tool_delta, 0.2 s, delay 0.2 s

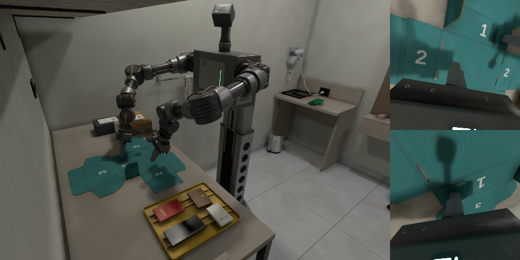R -376 610 956, -14 91 -40, 55 -26 -79, 0. L -196 588 887, -41 91 -2, -54 -23 81, 0. Base. Camera 633, 1 43 90, 100 -2 0

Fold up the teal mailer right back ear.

R520502477502504498501 L409501484497499498501
